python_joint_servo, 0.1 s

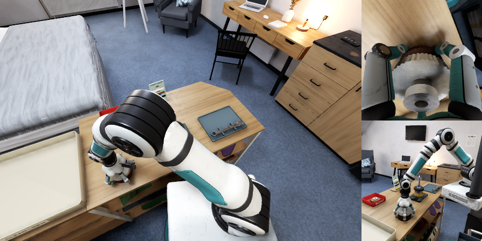R joints -63 41 105 0 33 -47, 295 465 23, 0 0 -100, -35 94 0, 100, tips 0 -60 147, 54 -18 147, 34 46 147, -34 46 147, -54 -18 147. Torso joints 724. Base. Head -5 54. Camera 14 183 821, 59 -6 -81, -9 -100 0
arm.servo_j([-1.101, 0.718, 1.838, 0.002, 0.581, -0.824])
arm.gripper.move(0.100)
arm.move_thumb(0.000, -0.060, 0.147)
arm.move_index(0.054, -0.018, 0.147)
arm.move_middle(0.034, 0.046, 0.147)
arm.move_ring(-0.034, 0.046, 0.147)
arm.move_little(-0.054, -0.018, 0.147)
torso.move(0.724)
base.move(0.000, 0.000, 0.000)
head.move(-0.093, 0.940)

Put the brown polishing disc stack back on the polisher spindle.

arm.gripper.move(0.082)
arm.move_thumb(0.000, -0.042, 0.145)
arm.move_index(0.029, -0.009, 0.142)
arm.move_middle(0.017, 0.025, 0.142)
arm.move_ring(-0.018, 0.025, 0.142)
arm.move_little(-0.030, -0.009, 0.142)
head.move(-0.091, 0.940)
